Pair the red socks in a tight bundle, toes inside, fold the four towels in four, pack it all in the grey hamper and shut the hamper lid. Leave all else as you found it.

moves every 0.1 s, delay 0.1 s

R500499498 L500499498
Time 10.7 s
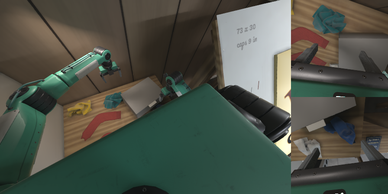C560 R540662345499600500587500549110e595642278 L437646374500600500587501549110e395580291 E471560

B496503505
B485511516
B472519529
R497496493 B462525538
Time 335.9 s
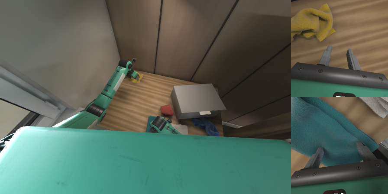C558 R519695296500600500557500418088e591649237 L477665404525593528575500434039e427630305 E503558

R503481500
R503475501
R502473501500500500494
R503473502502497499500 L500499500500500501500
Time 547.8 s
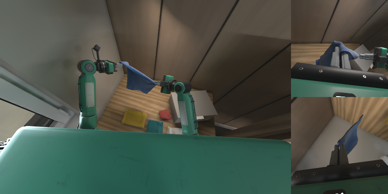C558 R517632367440553560483565426003e567651255 L465605379570541558571469436003e418644278 E503558

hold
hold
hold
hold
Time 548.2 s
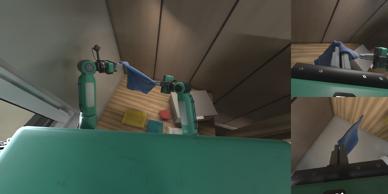C558 R517632367440553560483565426003e567651255 L465605379570541558571469436003e418644278 E503558

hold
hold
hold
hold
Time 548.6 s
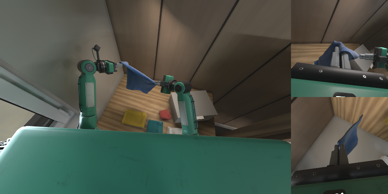C558 R517632367440553560483565426003e567651255 L465605379570541558571469436003e418644278 E503558

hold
R502503499500501499500 L501498499505497504500
R501505499501501498500 L503496499511493508500
R500506498 L505496499514491511500
R499506498501500498500 L506495498514491512500
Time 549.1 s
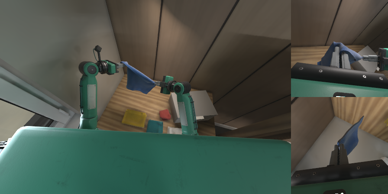C558 R517634367441553561483566427002e567651254 L466605379564540566576480438003e419644276 E503558

R499506499501500498500 L506496498514492512500e511506489
R498506500501500498500 L506496499514492511500
R498506500501501498500 L506497500513492511500
R498506499 L507496499513492511500
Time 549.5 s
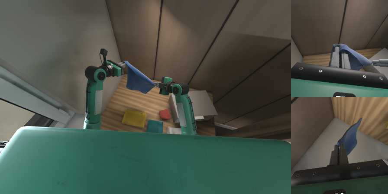C558 R516636368442554562485567428002e566651253 L468603380549536580584506446003e422647272 E503558

R497505498501500498500 L507496498512492513500
R496505499502500498500 L508496498510492514500
R496506500502500498500 L508495499509492515500
R496507500 L508496499509492516500
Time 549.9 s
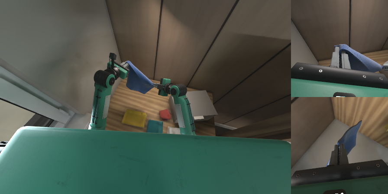C558 R515639368444554563486569429002e565652252 L471602380533530589586530458003e427649268 E503558

R496507499501500498500 L508496499508492516500
R496507499502501498500 L509496499508493516500
R495507499502501498500 L509496499506495517500
R495506500502500498500 L509496498504497518500
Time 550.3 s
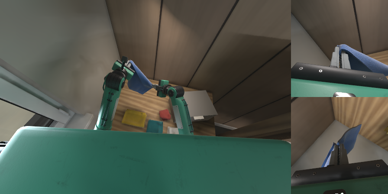C558 R513643368446554565487571430002e564652250 L475601380517525595579554472003e433649267 E503558

R494506500502500498500 L509496499502499518500
R495507500502500498500 L509497499501501519500
R495507500502500498500 L509497499500501519500
R494506500502500498500 L509496499500502519500
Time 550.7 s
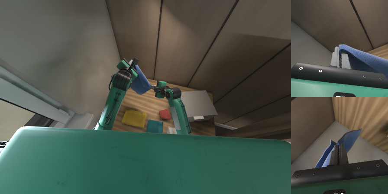C558 R511646368448553566489573432002e563652249 L478600380509527596562574474003e433648272 E503558

R494506499502501498500 L510496498499503519500
R495505499502501498500 L509497498498505518500
R495505499501500498500 L509497498498508517500
R495505500501500498500 L509497499497509517500
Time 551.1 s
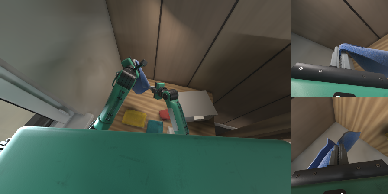C558 R508648369450553568490575434002e561652247 L482599380507531595539587469003e430645280 E503558

R495504501502500498500 L508498499497509517500
R495504500502500498500 L508498498497510517500
R496504500502500498500 L508498498497510516500
R496503499 L508497498497509515500
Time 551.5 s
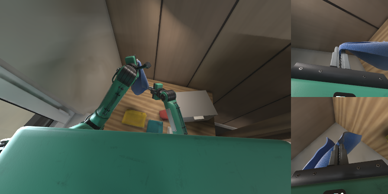C558 R506651369451553569492576436002e559652247 L486598380512537592513591462003e424640288 E503558

R497501499501500499500 L505498498498506510500
R499500499
hold
hold
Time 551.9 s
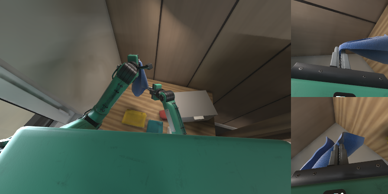C558 R505651369452553570493577436002e559652246 L487598379513541590499591459003e421637293 E503558

hold
hold
L501499499
hold
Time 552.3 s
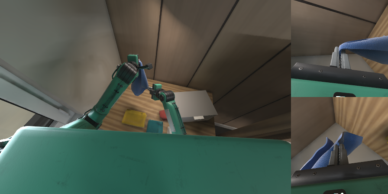C558 R505651369452553570493577436002e559652246 L487598380514541590500591459003e421637293 E503558

hold
hold
hold
hold
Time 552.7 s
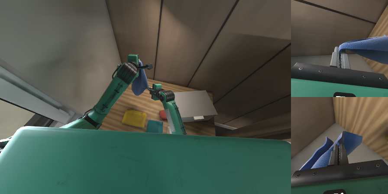C558 R505651369452553570493577436002e559652246 L487598380514541590500591459003e421637293 E503558

hold
hold
hold
hold
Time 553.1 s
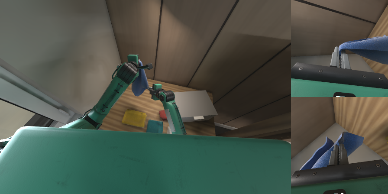C558 R505651369452553570493577436002e559652246 L487598380514541590500591459003e421637293 E503558

hold
hold
hold
hold
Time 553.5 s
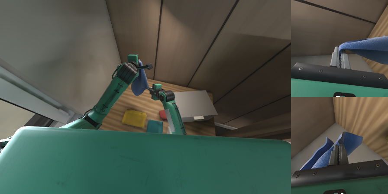C558 R505651369452553570493577436002e559652246 L487598380514541590500591459003e421637293 E503558

hold
hold
hold
R500499499500500500510
R500499499500500500509
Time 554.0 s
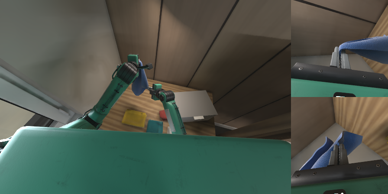C558 R505651369452553570493577436002e559652246 L487598380514541590500591459003e421637293 E503558

hold
hold
R500499499500500500512
hold
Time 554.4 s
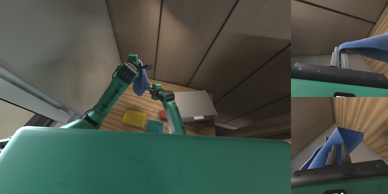C558 R505651369452553570493577436012e558652246 L487598380514541590500591459003e421637293 E503558

hold
hold
R504496495503501498508
R510492489507501495500
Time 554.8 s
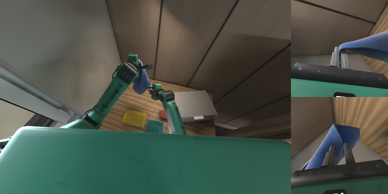C558 R505651369452553570493577436031e558652247 L487598380514541590500591459003e421637293 E503558

R514489482511502493508
R516488478512502492500
R514491479511501490500
R508496484509498486500
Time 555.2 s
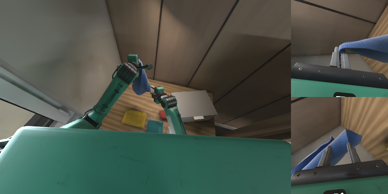C558 R511647362459547578500586449039e561653237 L487598380514541590500591459003e421637293 E503558

R502501488507496483504e514499494
R501503491507495482500e514499498
R501505491506495483500e512500497
R501506490506495483500e510500496 L501499498
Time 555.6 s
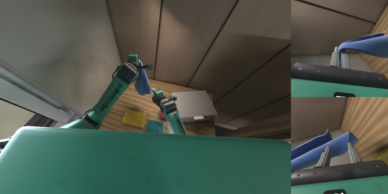C558 R513648358466547581523588459043e566652232 L487598380514541590500591459003e421637293 E503558

R500506490506496482503e509499496
R500507491507496482500e509499497
R500508493507495483500e508499497
R500508493506495483500e507499497
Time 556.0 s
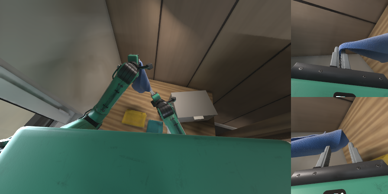C558 R513651355473547584547583469046e570652230 L488598380514541590500591459003e421637294 E503558

R499508493506495482503e507499498
R499507493506496482500e506500498
R499507493507496483500
R499506493507496483500
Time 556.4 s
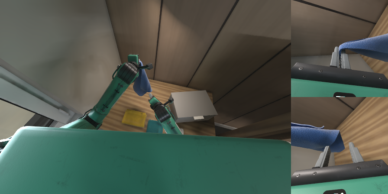C558 R512654352479546586569570480049e573652229 L488598380514541590500591459003e421637293 E503558

R499506492506497482500
R498505493506497482500
R497505494506497482503
R498505494507497482500
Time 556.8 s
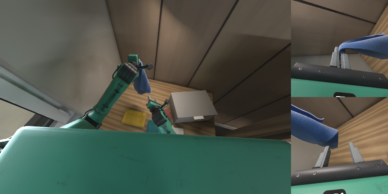C558 R512657350486542590585551490049e573652226 L488598380514541590500591459003e421637294 E503558

R497505494507497482500e500500498
R497506494506497482500e501500500
R497505494506498482500
R497506494506498482500
